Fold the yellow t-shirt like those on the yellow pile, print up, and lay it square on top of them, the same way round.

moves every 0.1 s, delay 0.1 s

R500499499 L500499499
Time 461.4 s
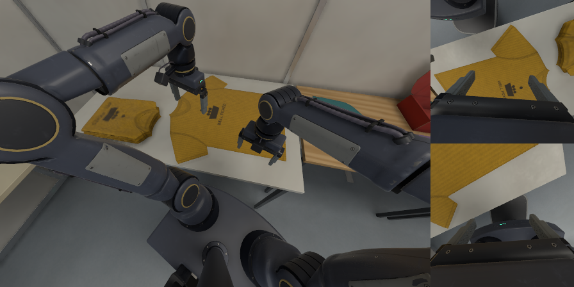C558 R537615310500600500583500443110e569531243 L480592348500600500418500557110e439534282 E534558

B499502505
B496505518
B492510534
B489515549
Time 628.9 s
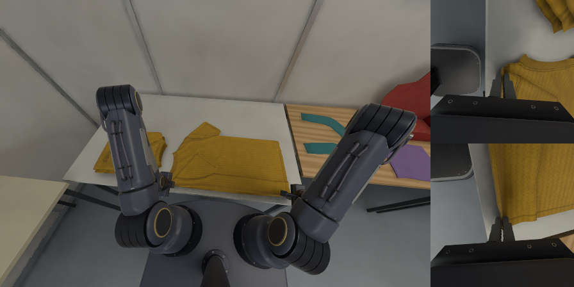C556 R597696297503596526511473596003e596565304 L442696314503596526511473596004e436568330 E506556

hold
L500500499
hold
hold
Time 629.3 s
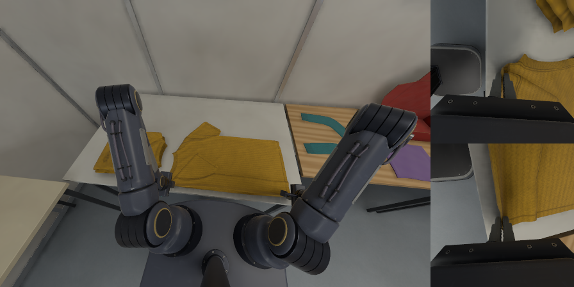C556 R597696297503596526511473596003e596564304 L442696314503597526511474596004e436567330 E506556

R500500500
R500501500 L500501500
hold
hold
hold
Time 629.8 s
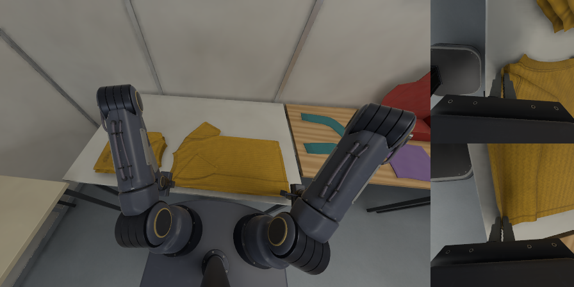C556 R597696297503596526511474596003e596565304 L442696315503597526511474596004e437568330 E506556

R500499498500500500522 L499499498500500500522
R500498498 L499498498
R500497497 L500497497
R499497497499500499500 L500497497
R499497497 L499497498
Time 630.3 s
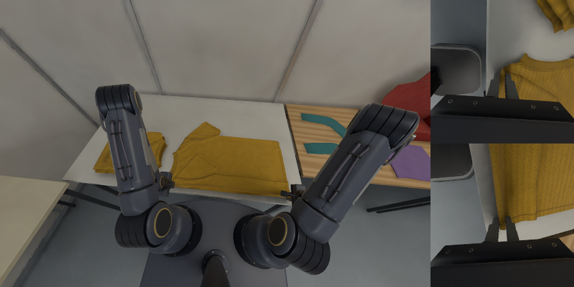C556 R597695297503596526511474596021e596564304 L442695314503597526511474596018e436567330 E506556

R499498498 L499498498
R500499498
hold
hold
R500498499500500500517 L500498499501500500514
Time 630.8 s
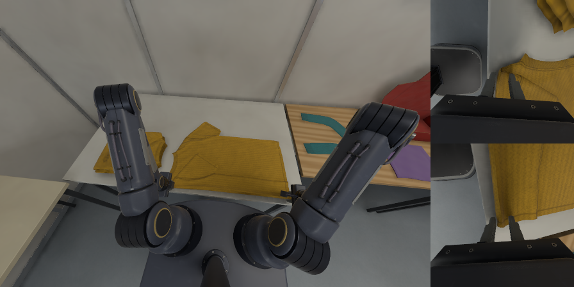C556 R597695296504597525511474596025e595563304 L442695313503597525511474596026e436566329 E506556

R500495499 L501495499
R499492498 L501489498500500500500
R499489497500500501500 L500484497
R500484496 L499479497499500500500
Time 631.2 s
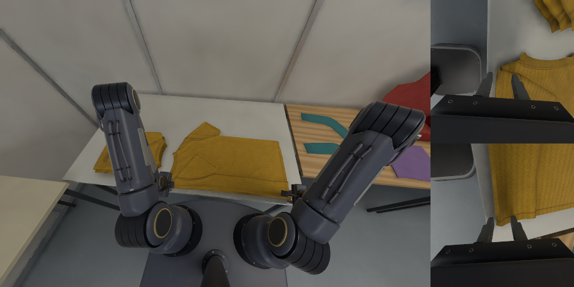C556 R597693296503597525511474596041e594561302 L442692313503597526511474596040e437564327 E506556

R500480498499500500500 L500476500498500501500
R499478502498500500500 L504472511497500501500
R499478507 L508472522497500500500
R500479514498500501500 L511478530497500500500
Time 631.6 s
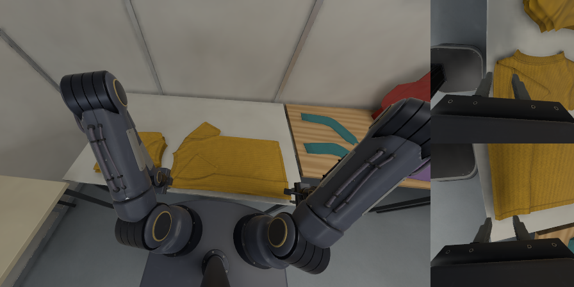C556 R597685296503597524511476596042e593551291 L443682315502597523511477597040e439548313 E506556

R501482520497500501500 L512486532496499500500
R503485525496500500500 L513491535496500500500
R503490526496500499500e513500482 L514494537497500500500
R501494528497500500500e508504500 L515497539497500500500
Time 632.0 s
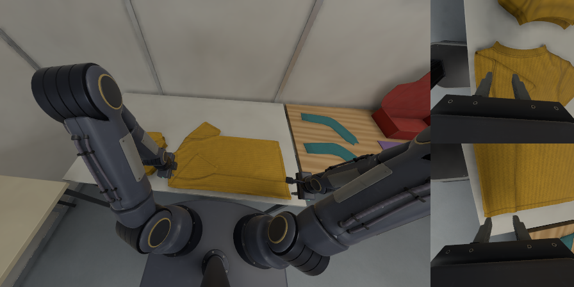C556 R597677304502598520511480597042e595544274 L448675329502598518511482598040e445541304 E506556

R499496530497499501500e507507507 L516498540497500501500
R500497530496499501500 L517498541497500501500
R501498530496500501500 L517498541497500500500
R501498532497500500500 L517499542497500500500
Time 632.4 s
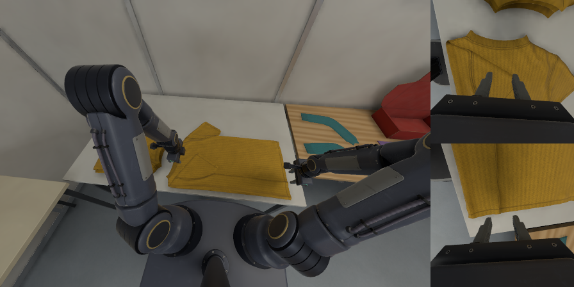C556 R598676317502599514511486598042e598547275 L455674347501599513511487599040e452544309 E506556

R501499532497500500500 L517499541497500500500
R501499531497500500500 L518499541497500500500e515517519
R501499531497500500500 L518500541498500500500e516519519
R501499531498500500500 L517501540498500500500e514521520
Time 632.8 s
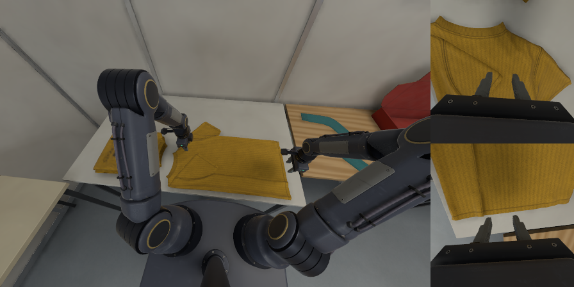C556 R599675331501600508511492599042e600551283 L464674365500600508511492599040e458550317 E506556

R501501531498500500500 L517502540498500500500e512524521
R501503530498500500500 L517504539499500500500e512526521
R501504530498500500500 L517506539499500500500e512530522
R501505529498500500500 L516507539498500500500e511533522
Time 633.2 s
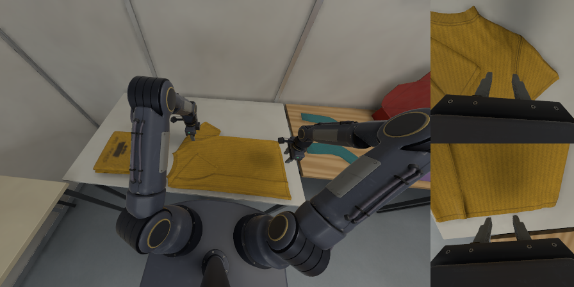C556 R600676345501600504511496599042e601558291 L472675383500600504511496599040e464560326 E506556

R501507528498500500500 L516508538e510536521
R500507526 L515508534499500500500e509536518
R500506522499500500500 L513507529
R500504517 L510505523
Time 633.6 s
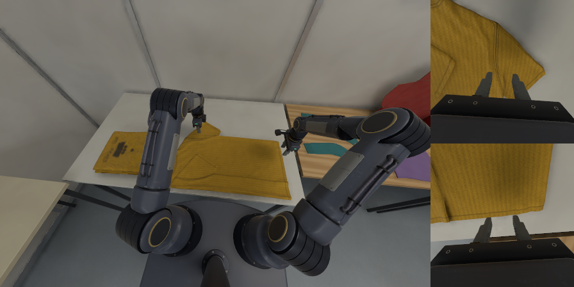C556 R601679357500600501511499599042e601566300 L479679399500600501511499599040e468575334 E506556

R500503513 L508504518500500499500
R500502508500500500500 L505503511
R500501504 L502502506500500500500
R499500502 L501500503
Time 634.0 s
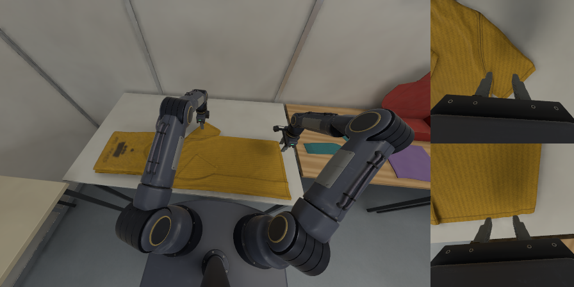C556 R601681364500600500511500599042e601570304 L483681407500600500511500599040e470586338 E506556

hold
hold
R500499499
hold
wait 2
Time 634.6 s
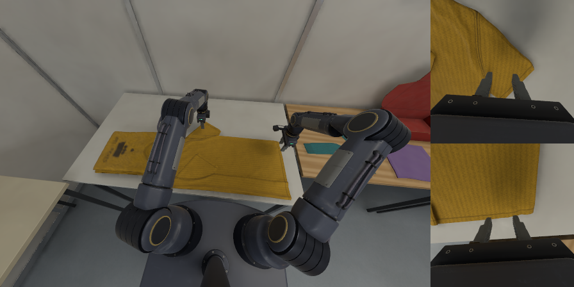C556 R601681364500600500511500599042e601571305 L483681408500600500511500599040e470587339 E506556

R499498498 L499498499
hold
hold
hold
B504500500
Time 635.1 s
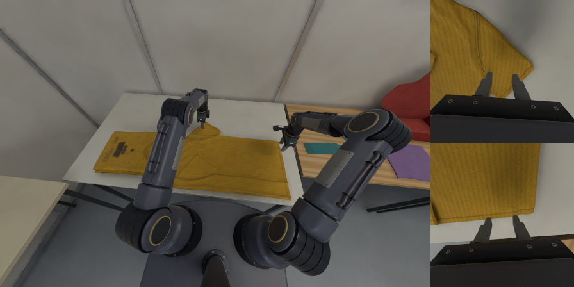C556 R601681364500600500511500599042e601571304 L483681408500600500511500599040e470587339 E506556

B516500500
L499500500 B529500500
B537500499
B535499499
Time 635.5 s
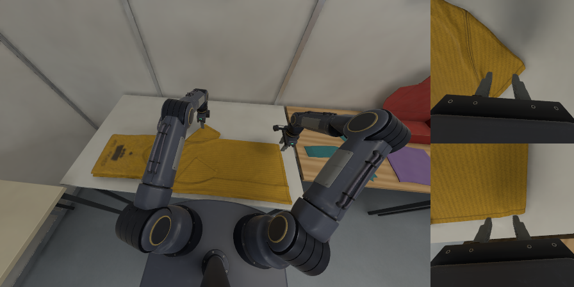C556 R601681365500600500511500599042e600571303 L483681409500600500511500599040e470588338 E506556

B523499500
hold
hold
R499498498
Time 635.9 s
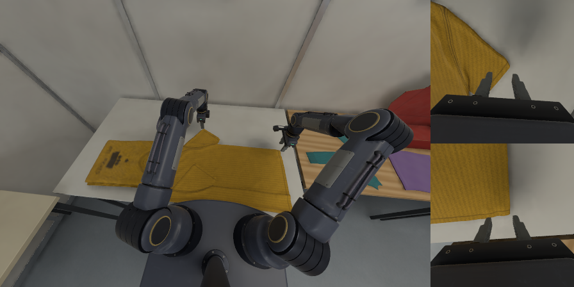C556 R601681363500600500511500599042e600570303 L483681407500600500511500599040e470586338 E506556

hold
hold
hold
hold
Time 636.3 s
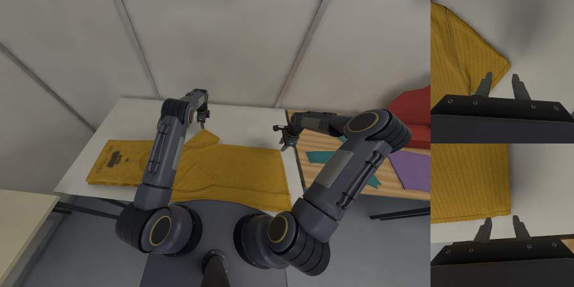C556 R601681364500600500511500599042e601571304 L483681408500600500511500599040e470587339 E506556

R499502499 L499502498
R499507499 L499507498
R500512499 L499513498
R500516499 L499516499
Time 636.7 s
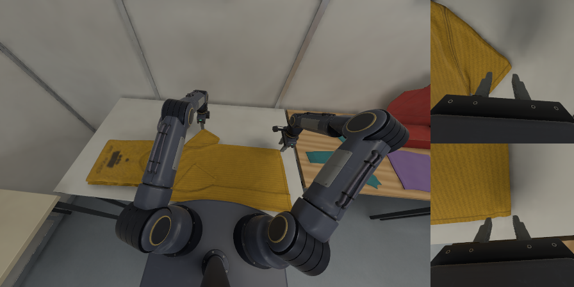C556 R601683364500600500511500599042e601572305 L483683408500600500511500599040e470588339 E506556

R499518499 L498518498
R498518499 L498519498
R499518499 L499519498
R500518499 L499518498
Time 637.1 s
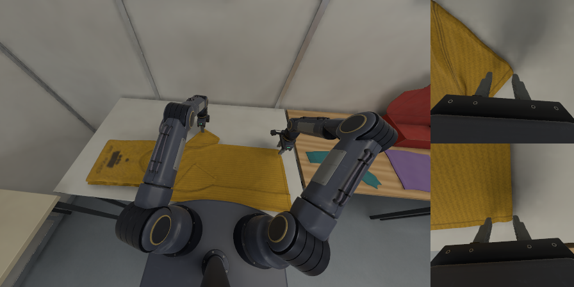C556 R601692364500600500511500599042e601577308 L483692408500600500511500599040e470592340 E506556

R500513499 L499513498
R499509498 L499509498
L499503499
hold
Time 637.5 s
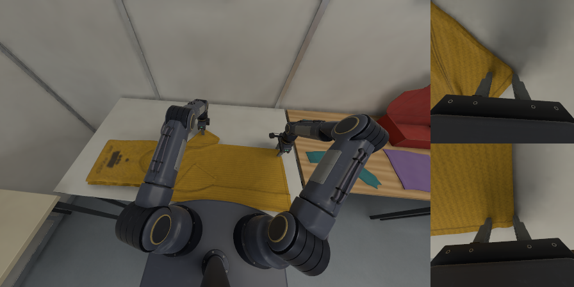C556 R601697364500600500511500599042e601581310 L483697407500600500511500599040e470597341 E506556

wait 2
R499500500 L499500499
R499501500 L499501499
R499502499 L499503499
R500502499 L499503499
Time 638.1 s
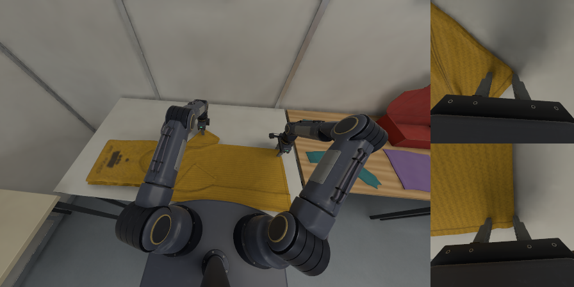C556 R601698364500600500511500599042e601581310 L483697407500600500511500599040e470597341 E506556

R500502499 L500502498
R499502499 L500502498
R499503499
L499503499
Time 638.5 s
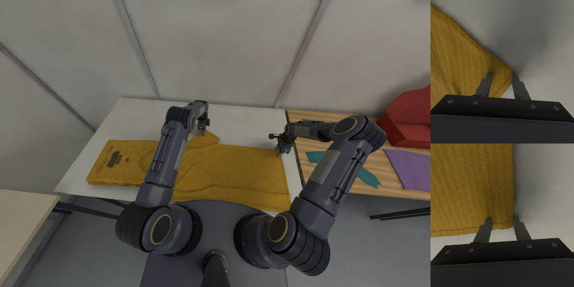C556 R601698364500600500511500599042e601582311 L483698408500600500511500599040e470598342 E506556

R499502499
hold
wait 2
L499502498
hold
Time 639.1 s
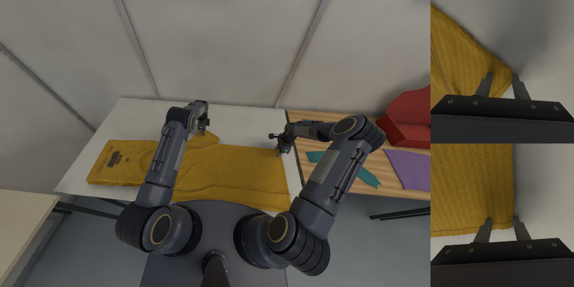C556 R601698365500600500511500599042e601582311 L483698408500600500511500599040e470598342 E506556

hold
R500501499500500500490 L499502498500500500490
R500502499500500500490 L499502498500500500490
R499502499501500500490 L499502498500501500490
L500503499500501500490
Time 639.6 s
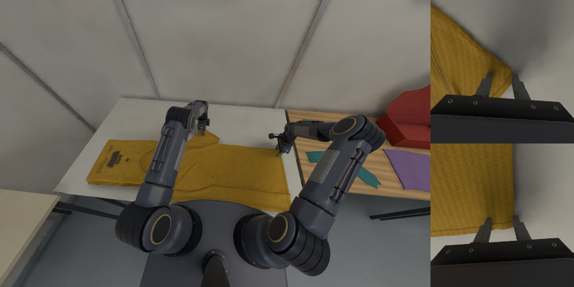C556 R601698365500600499511501599042e601582311 L483698408500600500511500599032e470598342 E506556

R500501499500500500490 L500502499500500500490
R500502499500500500490 L499502498500500500490
R499502500501500500490 L499503498500500500490
R499501499501500500490 L499503498500500500490
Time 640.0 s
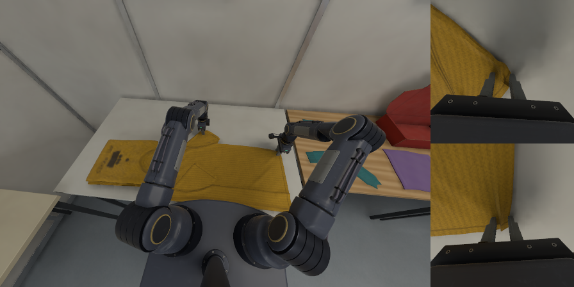C556 R601698364500600500511500599023e601582311 L483698408500600501512499599021e470598342 E506556

R500502499500500500493 L499502498499500500490
R500502499500500500493 L499502498499500500494
R500501499500500500493 L499503499500500500494
hold
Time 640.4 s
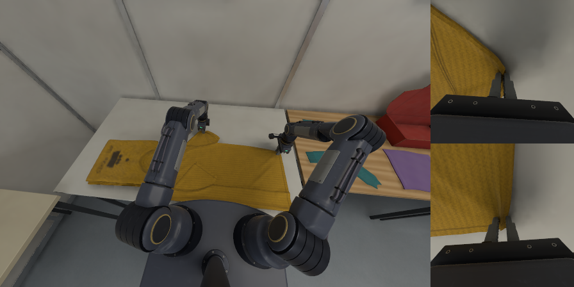C556 R601698364500600500511500599014e602582311 L483698408500600500511500599004e470598342 E506556

R499502499
L499502498
hold
hold
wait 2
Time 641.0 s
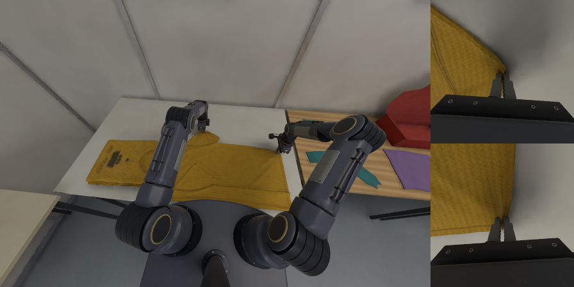C556 R601698364500600500511500599006e601582311 L483698408500600500511500599004e470598342 E506556

hold
hold
L500503498
hold
hold
L499502498
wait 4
R499501499 L500503498
hold
R499502500
L499502498
hold
hold
L500503498
hold
R499502499501500500490
hold
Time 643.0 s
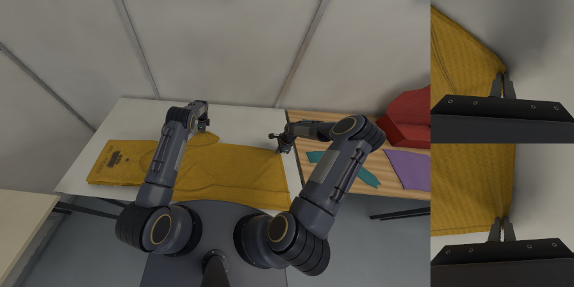C556 R601698365500600500511500599006e601582311 L483698408500600500511500599004e470598342 E506556

L499502498
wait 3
R499501499 L500503498
hold
R499502499
hold
L499502498
hold
hold
L500503498
hold
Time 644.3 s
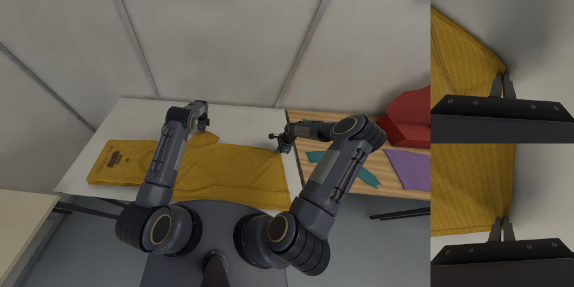C556 R601698365500600500511500599005e601582311 L483698408500600500511500599004e470598342 E506556

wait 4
L499502498
hold
hold
L500503498
hold
hold
L499502498
L499500498
R500500499 L500497497
R500499499 L500493496
R500497498 L499487495
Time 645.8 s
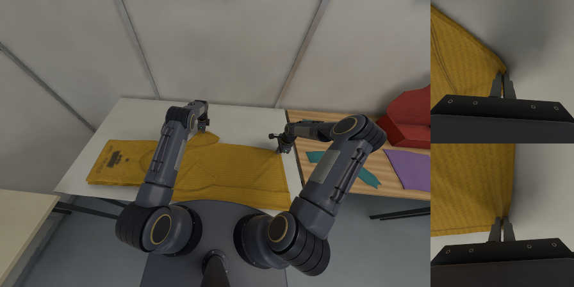C556 R601698364500600500511500599005e602582311 L483698407500600500511500599003e470597342 E506556

R499494497501500500500 L498482493501500500500
R499492496502500500500 L498478491502500500500
R499491496503500500500 L498475489
R500490495 L498473487502500500500
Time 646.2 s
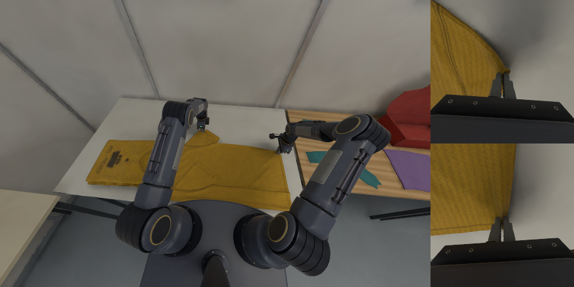C556 R601696363500600502511498599005e602580309 L482691404500600502512498599003e470588339 E506556

R499490495502500500500 L498473484
R499490494503500500500 L498472480501500499500
R499490492503500499500 L497472477502500499500
R499489491504501499500 L496471473
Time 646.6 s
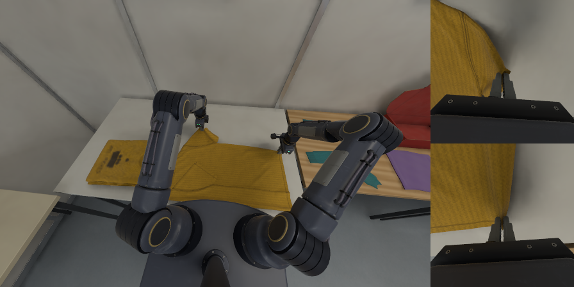C556 R601693361500600505511495599005e602575306 L482680398500600504512496599003e468574334 E506556

R498490491503500500500 L496474471502500500500
R499492490503500500500 L496479470
R499493490503500500500 L496483469501500500500
R499494489503500499500 L496489468502499500500e500478479
